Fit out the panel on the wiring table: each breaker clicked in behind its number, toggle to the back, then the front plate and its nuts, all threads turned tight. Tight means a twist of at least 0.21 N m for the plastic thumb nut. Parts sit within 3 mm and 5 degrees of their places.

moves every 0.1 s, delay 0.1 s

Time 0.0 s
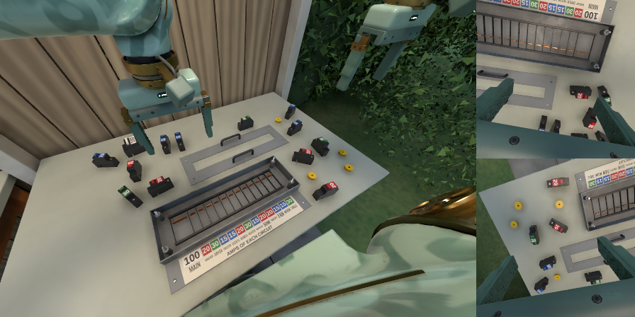C550 R568544346501600500410501456110e608488285 L470559314500600501410500456110e413505268 E475549

hold
L492501495500499500500
L479503488500498500500
R499499499 L464506480500497500500
L454508475500496500500
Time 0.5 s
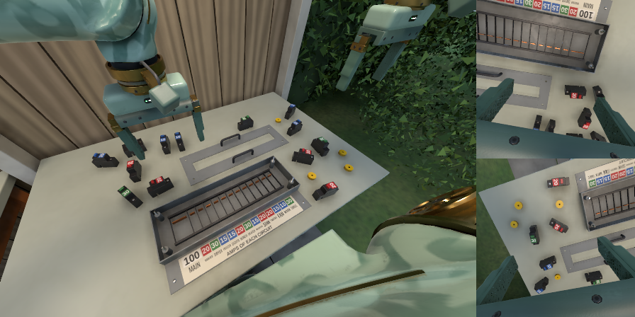C550 R568544347500600500410500456110e608488285 L464560310500600501411500454110e408505266 E475549

L449508472500495500500
L448508471499493500500
L447509471499492500500e460513459
L447509471499492501500
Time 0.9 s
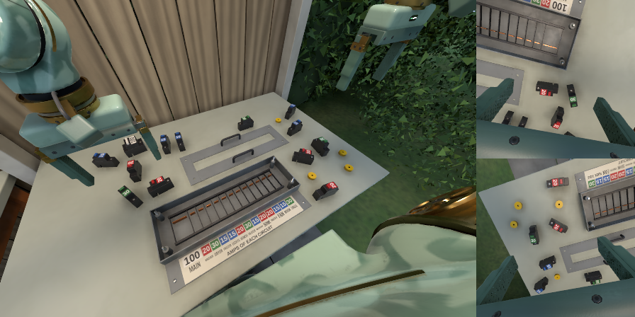C550 R568544346500600500410500456110e608488285 L442564298500600501416501446110e390508251 E475549

L447509471499492501500
L447509470499492500500
L447509470499492500500
L447509471499492501500
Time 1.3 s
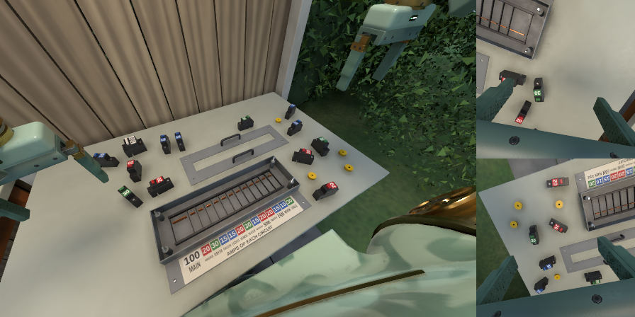C550 R568544346500600500410500456110e608488285 L419568286501600501423501436110e376515230 E475549

L447509471499492501500
L447509472499493501500
L446509472499493501500
L447508472499494501500
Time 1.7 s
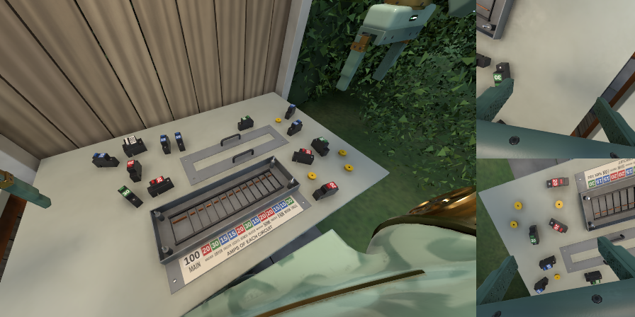C550 R568544346500600500410500456110e608488285 L395572273501600500431501428110e369523208 E475549

L452508474499495501500
L459507477500496500500
L473504485
L488502493499499501500
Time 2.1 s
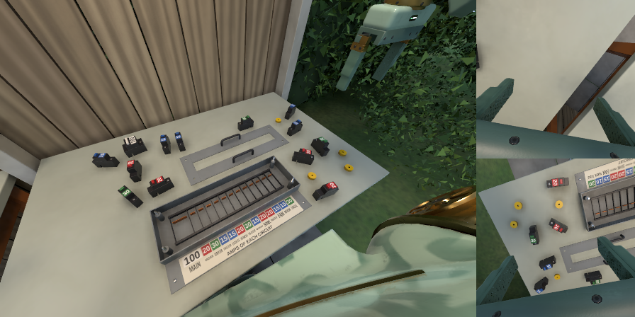C550 R568544346500600500410500456110e608488285 L376576263501600501436501423110e369531192 E475549

hold
hold
hold
hold
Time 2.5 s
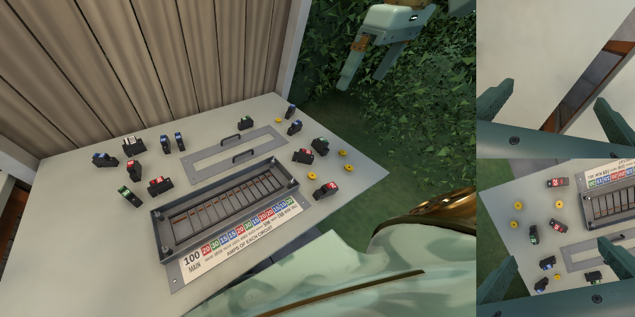C550 R568544346500600500410500456110e608488285 L375576262500600500436500423110e369532190 E475549

R501500500501500500500
R503501502503500501500
R504502504504500501500 L500499500
R505503505505499501500e507505495
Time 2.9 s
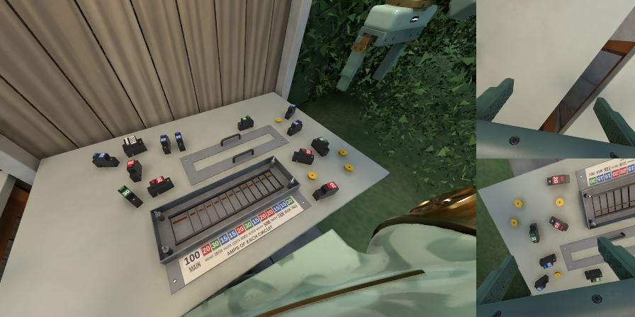C550 R569544347500600503410501456110e609489284 L375576262500600500436500423110e370532190 E475549

R505504507507499502500e509507493
R505504509509499503500e512511493
R505504511511498503500e514514493
R504504513513497503500e515516492
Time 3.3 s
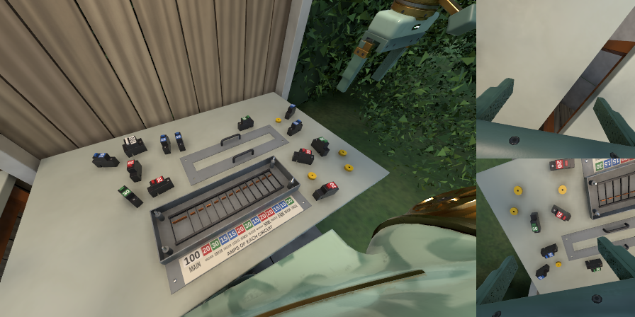C550 R571546351496599515411503455110e613493282 L375576262500600500436500423110e370532190 E475549

R502504515515496504500e516519493
R498503516516494504500e516522494
R493501518518492505500e515524495
R488498520520491505500
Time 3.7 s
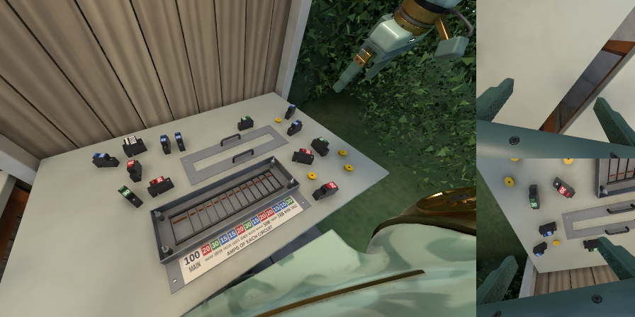C550 R571547358488592536415509449110e620501280 L375576262500600500436500423110e369532190 E475549

R482493521523490505500
R476488521525488506500
R471481521526488507500
R468474521527488508500
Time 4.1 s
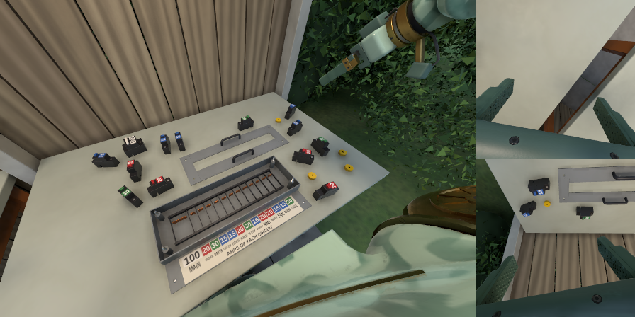C550 R562543367471573562423521440110e626514280 L375576262500600500436500423110e369532190 E475549

R467469520528489509500
R468464519528491511500e502525513
R470461517527492512500
R474460516526491513500
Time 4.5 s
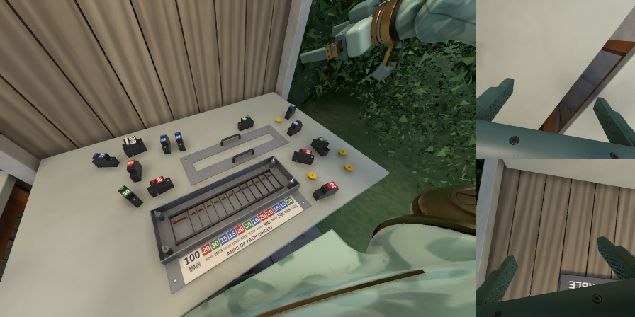C550 R547529375451537579428535440110e627525285 L375576262500600500436500423110e369532190 E475549

R476461513524491514500
R478464508522490513500
R477469503521487512500
R476475498519485510500
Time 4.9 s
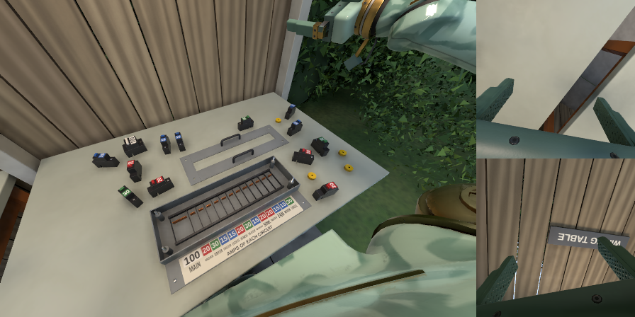C550 R536513379435498576430542442110e625532292 L375576262500600500436500423110e370532190 E475549

R474482492517483507500
R472491486516481503500
R469500480515478499500
R468511476512477496500
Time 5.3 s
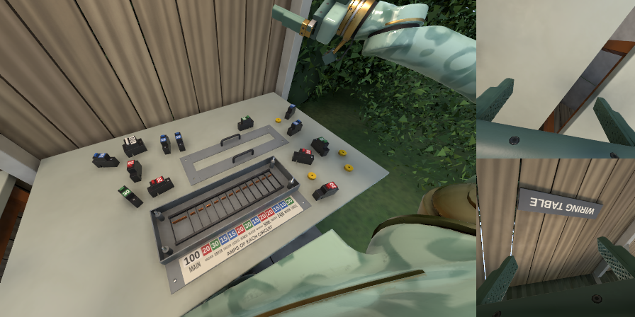C550 R524507374418475552444552436110e622537298 L375576262500600500436500423110e370532190 E475549

R467522474509477491500
R469532472508476488500
R472541472506477484500
R477548474503478481500
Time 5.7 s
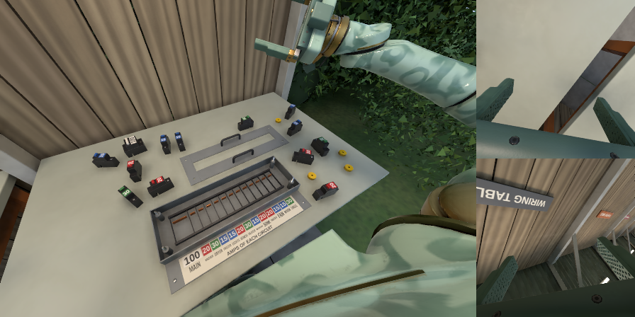C550 R510519362403484516477566429110e617541306 L375576262500600500436500423110e370532190 E475549

R482554475501479478500
R487558479500482475500e486509515
R493561483499485473500e486506515
R498561487498487472500e485503515
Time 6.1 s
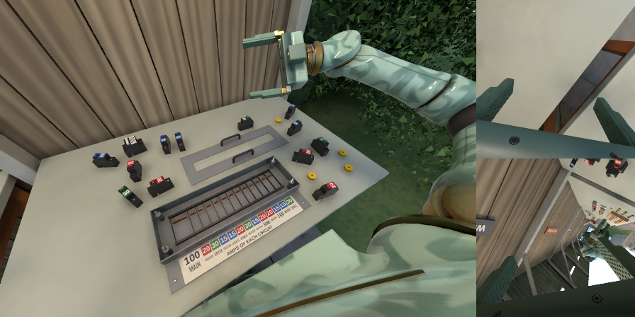C550 R503543352402518487522567429110e612545312 L375576262500600500436500423110e370532190 E475549

R502556492498489471500e483503516
R506553497498493470500
R509548501499496470500
R511540505500497471500
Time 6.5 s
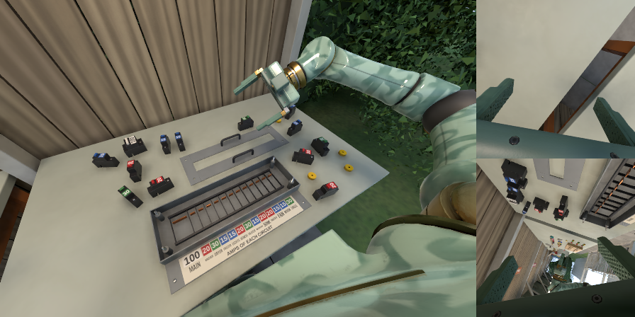C550 R505568350422556473557547433110e605546319 L375576262500600500436500423110e370532190 E475549

R513534508502499472500
R513527512503502473500
R514520514504504474500
R514515516505505476500
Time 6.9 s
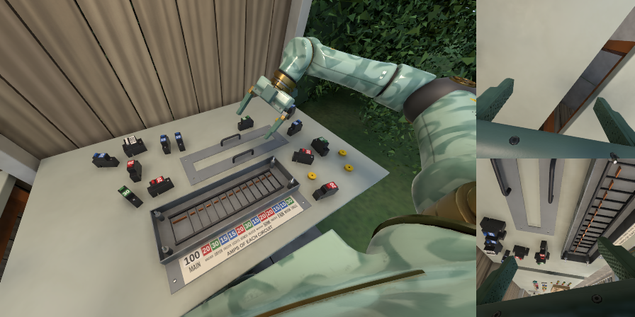C550 R510582354451584475571522433110e597543325 L375576262500600500436500423110e370532190 E475549

R513510517506505479500
R513505517507506481500
R512501516507506483500
R511498514507506485500
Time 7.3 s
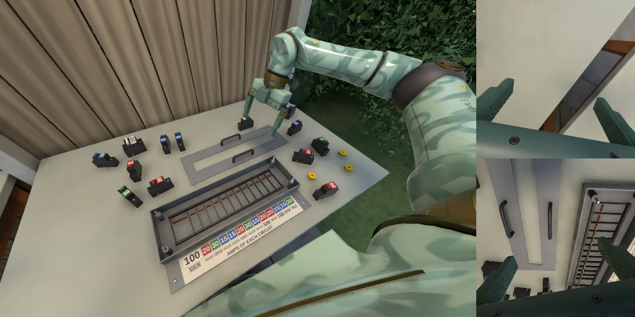C550 R516586362478597487569506428110e589538329 L375576262500600500436500423110e370532190 E475549

R509497513506506487500
R508496511505505489500e490495504
R507496509505504492500
R505497507504503494500
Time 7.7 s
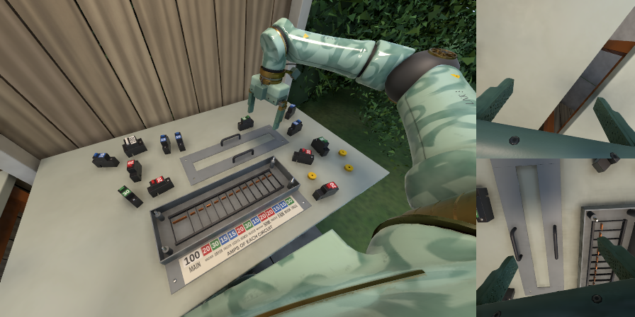C550 R520584367495600496564500423110e584534331 L375576262500600500436500423110e370532190 E475549

R503497504503502496500
hold
hold
R500499500500500500500
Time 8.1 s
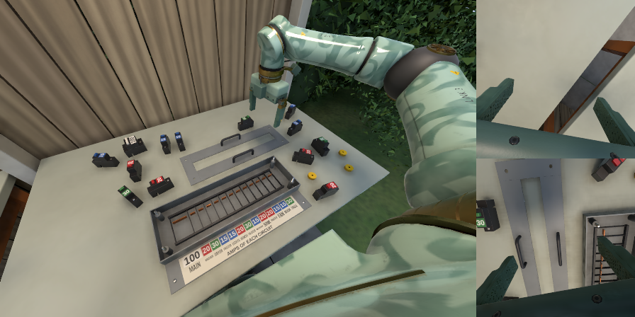C550 R521583369500600500561500421110e583533332 L375576262500600500436500423110e370532190 E475549

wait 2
B501498496
B503490484
B506480467
B508470452
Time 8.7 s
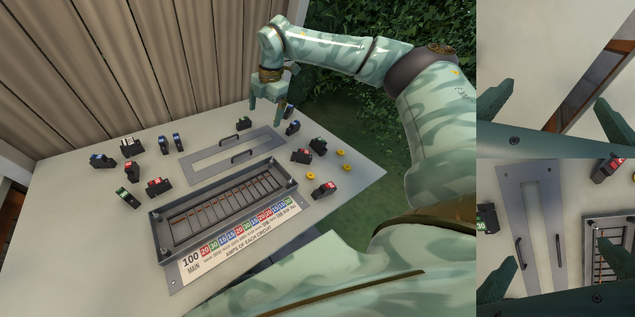C549 R521583369500600500561500421110e584532332 L375576262500600500436500423110e371532191 E475549

B509464442
B510462438
R501499498 B509465441
B508470452
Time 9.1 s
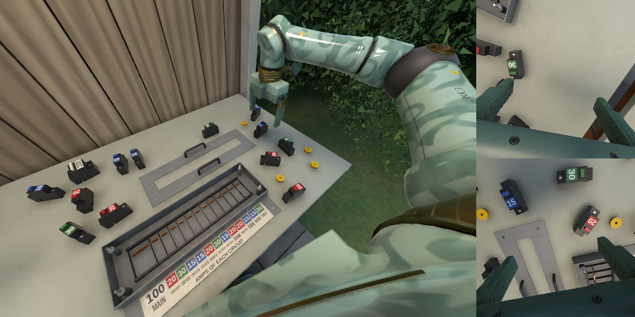C550 R521584369500600500561500421110e582532331 L375576262500600500436500423110e369532190 E475549

B506479466
B503490483
hold
hold
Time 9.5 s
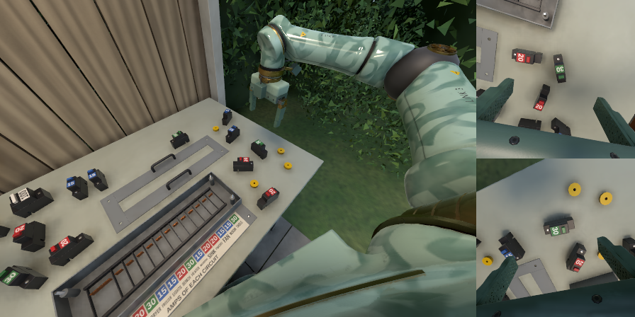C550 R521584369499600500561500421110e582532331 L374575262500600499436499423110e369532189 E475549

hold
hold
hold
hold
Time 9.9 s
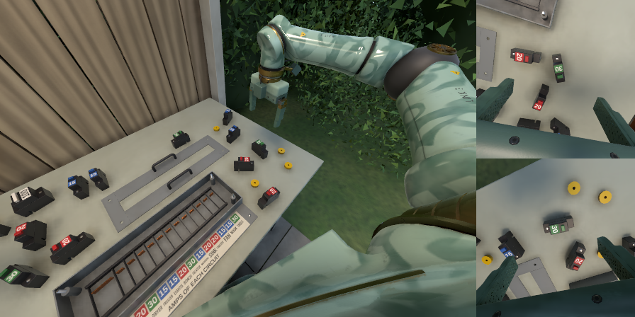C550 R521584369500600500561500421110e583532331 L375576262500600500436500423110e369532190 E475549

hold
hold
hold
E505501
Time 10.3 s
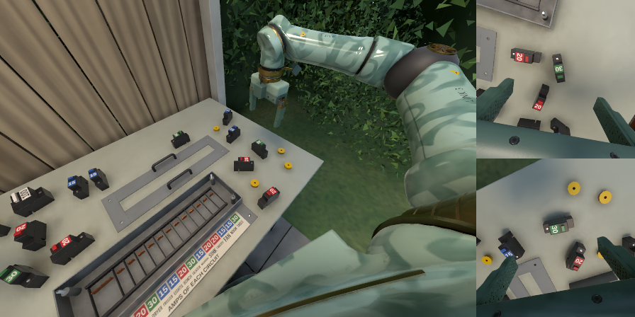C550 R521583369500600500561500421110e583532332 L375576262500600500436500423110e370532190 E475549

E526505
E558512
E588518
E605522
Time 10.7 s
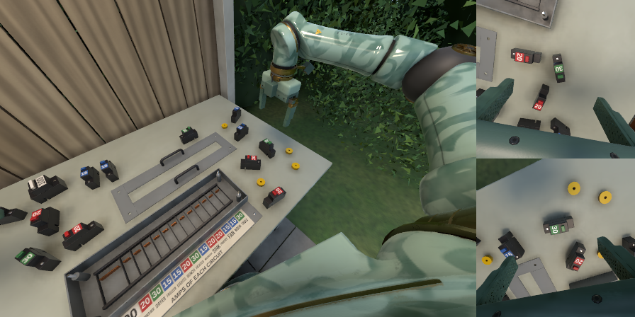C551 R534583367500600500554500416110e592532323 L378575274500600500429500430110e366532203 E480550

E602521
E579516
hold
hold
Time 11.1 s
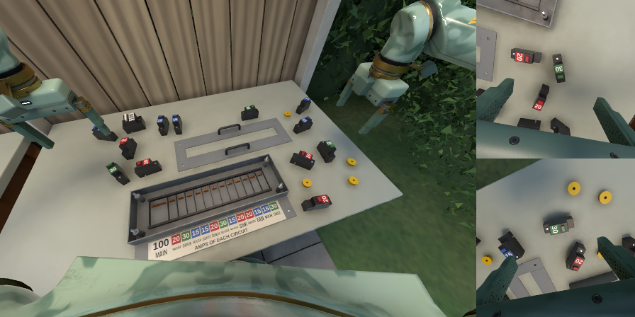C556 R586582342500600500514500401110e621531278 L406574322500600500406500465110e365531263 E505556

hold
hold
hold
hold
hold
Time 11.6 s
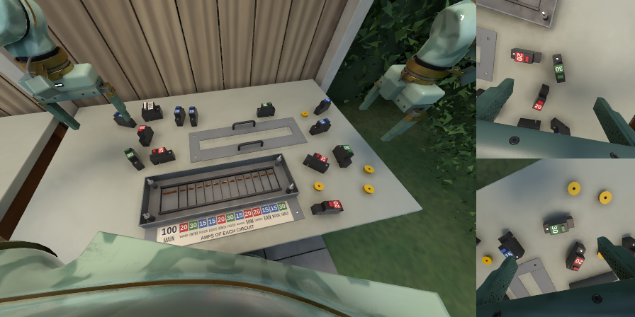C556 R593582335500600500507500400110e624531270 L412574329500600500404500472110e368530272 E509556

R489509496500491500490
R477519492500481500477
R469526490500470500500
R466528489500462500487
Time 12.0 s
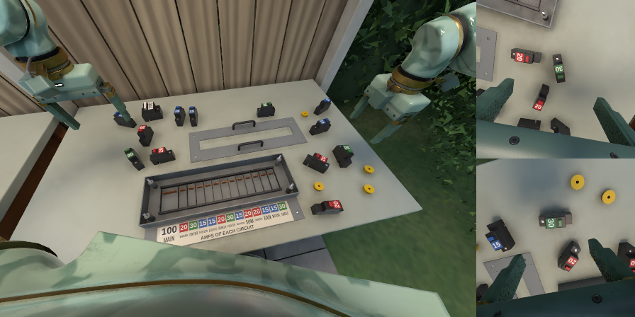C556 R587587333500600500526500404087e623532270 L412574329500600500404500472110e368530272 E509556

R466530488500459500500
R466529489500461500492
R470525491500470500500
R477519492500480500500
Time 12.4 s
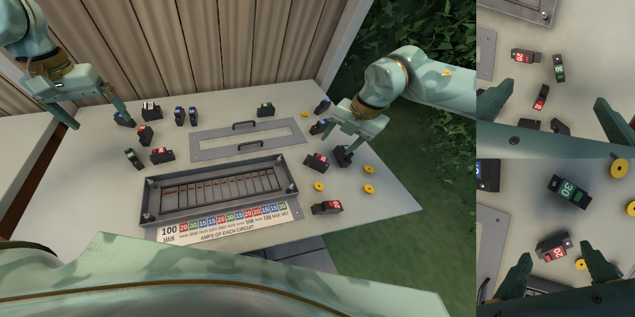C556 R572600328500600500576500435066e620537274 L412574329500600500404500472110e368530272 E509556

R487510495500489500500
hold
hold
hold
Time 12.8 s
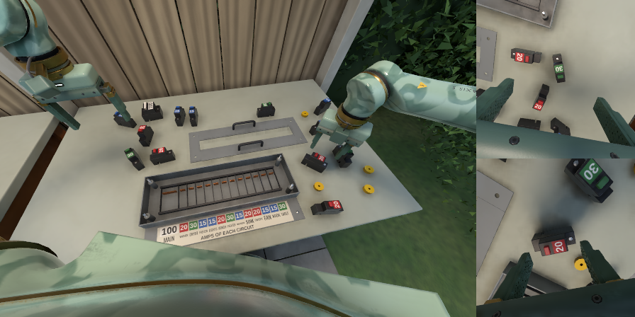C556 R567604327500600500584499446066e618539277 L412574329500600500404500472110e368530272 E509556

hold
hold
R491503503500501501500
R482508506500502501500
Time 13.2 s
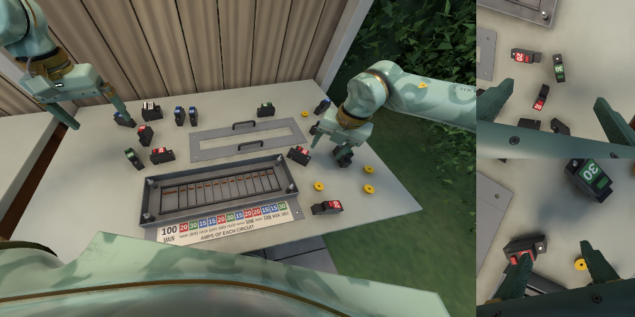C556 R567604327500600500584500446066e618539277 L412574329500600500404500472110e368530272 E509556

R485517505
R494523502501501500500
R499523500
R500519499
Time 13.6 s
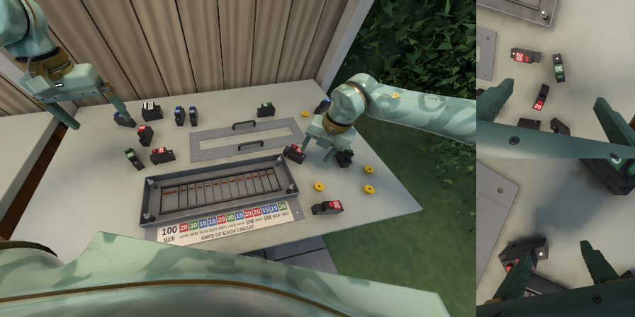C556 R562611329499600501583501444065e615544280 L412574329500600500404500472110e368530272 E509556

R500519499499500499465
R501519498
hold
hold
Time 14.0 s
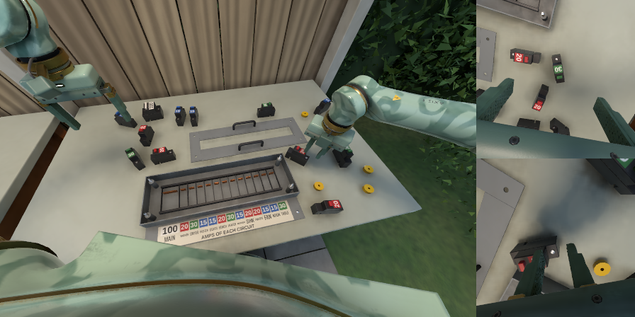C556 R561611330496600503583505444030e616545280 L412574329500600500404500472110e368530273 E509556

hold
hold
hold
R504520496496500496535
hold
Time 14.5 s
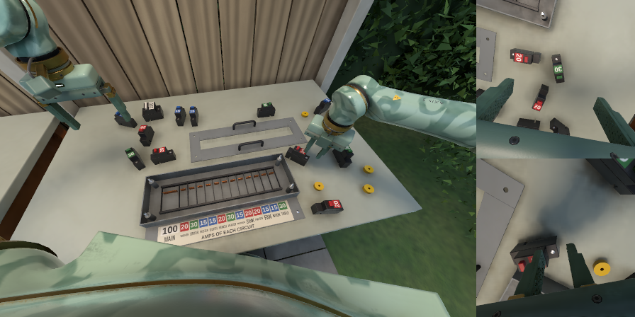C556 R561611330497600503583505444031e616545280 L412574329500600500404500472110e368530273 E509556

hold
hold
R504512497
R504501497
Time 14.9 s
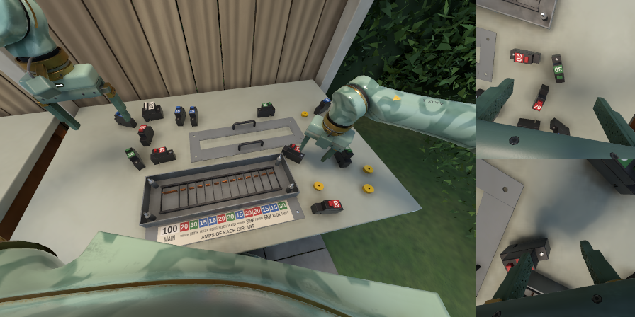C556 R561611330496600503583505444066e616545280 L412574329500600500404500472110e368530273 E509556

R503489497
R502478497498500497500
R500477498
R500489499
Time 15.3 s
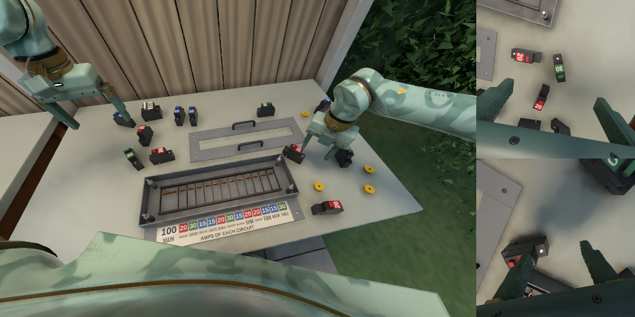C557 R561606328499600501583501444066e615542280 L412574329500600500404500472110e368530272 E509556

hold
R501500500
hold
hold
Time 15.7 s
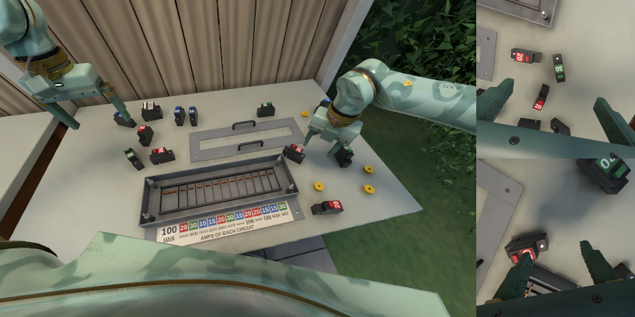C557 R561604328500600500583500444066e615540280 L412574329500600500404500472110e368530272 E509556

R497489501
R493481505
R484490511500499500500
R475505516
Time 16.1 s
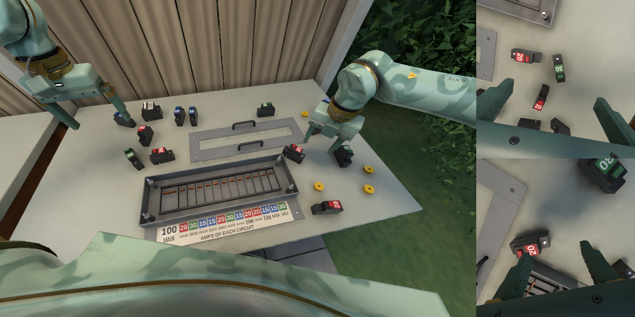C556 R560599330500600500583500444066e614538281 L412574329500600500404500472110e368530272 E509556

R476512516500499500500
R483513511
R492508505
R498502501
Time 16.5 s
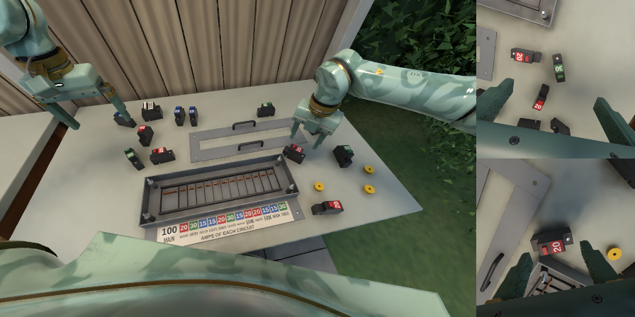C557 R551603336500600499584500445066e605540288 L412574329500600500404500472110e368530272 E509556

hold
hold
R497513498
R495525496500501499500
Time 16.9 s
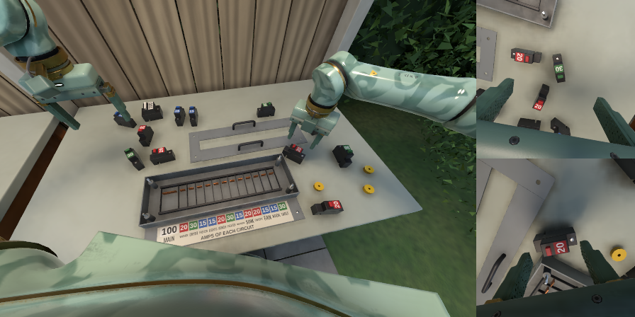C556 R550604336500600500584500445066e605540289 L412574329500600500404500472110e368530272 E509556

R496528497
R499524499
R500514500
hold
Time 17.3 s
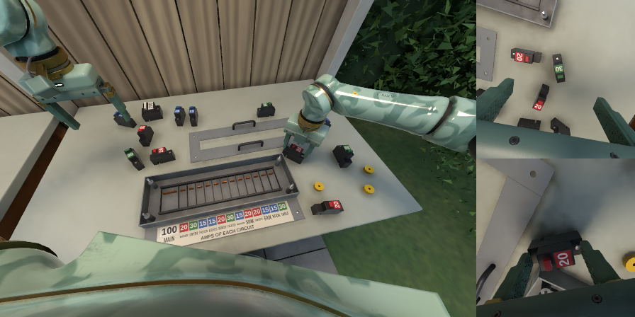C556 R549616335501600500583499444066e603547290 L412574329500600500404500472110e368530272 E509556

hold
R500499499500500500465
hold
hold
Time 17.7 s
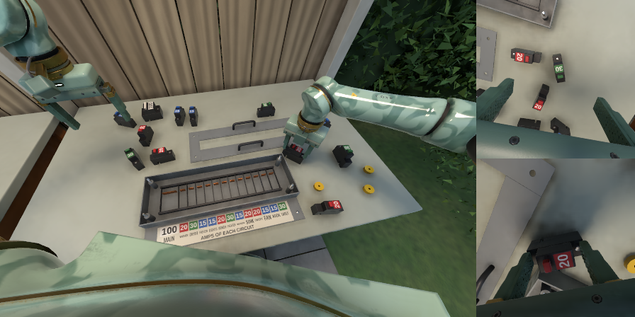C556 R549616335501600500583499445048e603547290 L412574329500600500404500472110e368530272 E509556

hold
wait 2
R500486499
R499470499
R499456500
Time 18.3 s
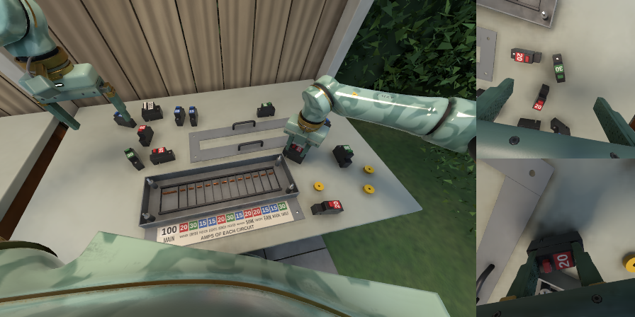C556 R549614335501600500583499445043e603546289 L412574329500600500404500472110e368530272 E509556

R499449499500501500500
R491449493500508500500
R480455486500516500500
R467474477500522500500
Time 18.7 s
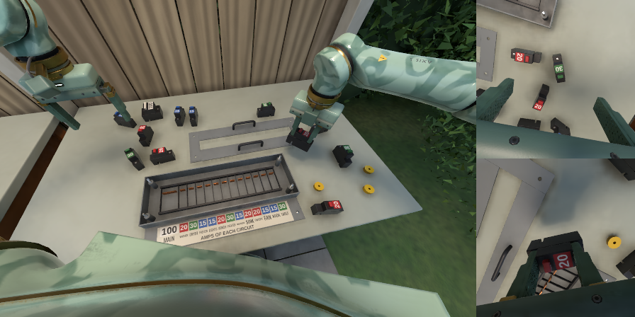C556 R547593334500600500580500440043e604535289 L412574329500600500404500472110e368530272 E509556

R457491471499525500500
R453499468499526501500
R452500468500527501500
R453500468500525500500
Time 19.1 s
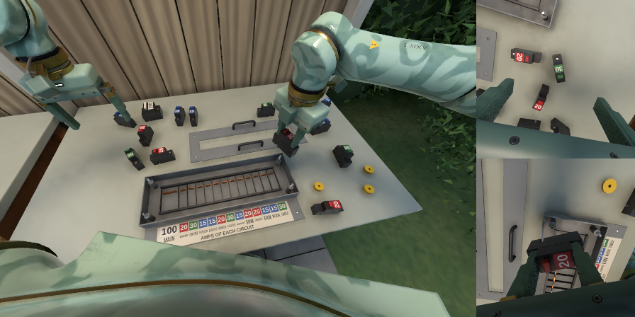C556 R530586322501600500554500416043e596534294 L412574329500600500404500472110e368530272 E509556

R457502470500522500500
R468510478500515501500
R481519486499508501500
R492519493
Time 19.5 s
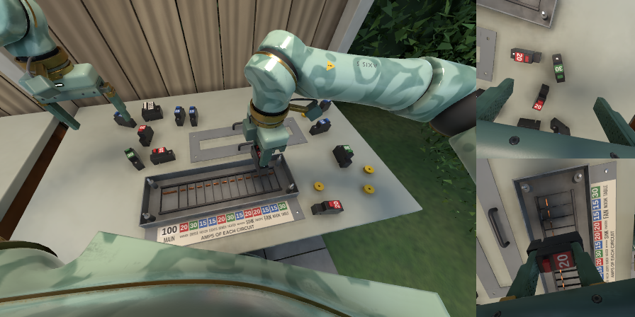C556 R512588310501600501524500403043e583539300 L412574329500600500404500472110e368530272 E509556

R498514498
R500506500
R500501500
hold
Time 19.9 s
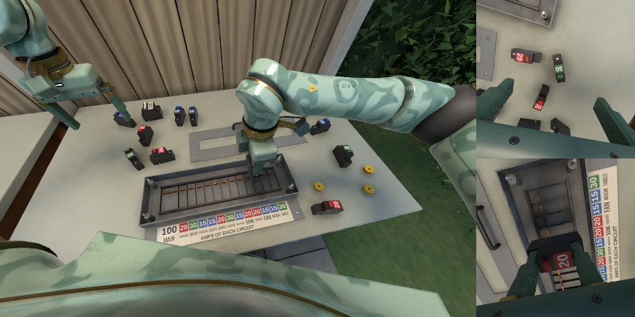C556 R510594308500600500522500402043e581544300 L412574329500600500404500472110e368530272 E509556

hold
R498504498
R496508497501501500500
R497513498
R499518499
